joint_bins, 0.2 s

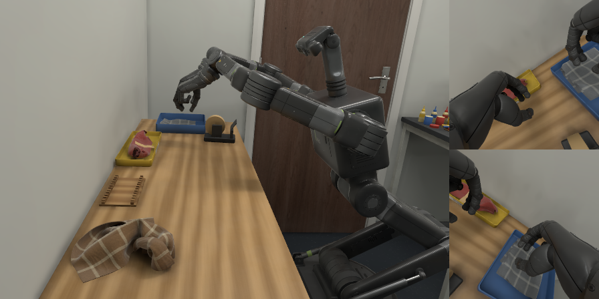R joints 140 65 -104 95 -87 64 -151, 610 -335 937, 7 15 -99, 99 8 8, 20, tips 15 29 124, 24 64 125, 6 64 125, -10 40 66, -21 39 59. L joints 128 -8 -87 65 71 -76 73, 612 -184 937, 7 -15 -99, -99 10 -9, 20, tips 15 -29 125, 23 -64 126, 6 -65 125, -10 -40 66, -21 -39 60. Torso joints 103. Base. Camera 603 1180 1231, -10 -94 -32, -99 9 6

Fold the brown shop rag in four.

128 128 128 128 128 128 128 55 128 128 128 128 128 128 128 128 128 128 128 128 128 128 128 128 128 128 129 128 128 128 54 128 128 128 128 128 128 128 128 128 128 128 128 128 128 128 128 128 172 127
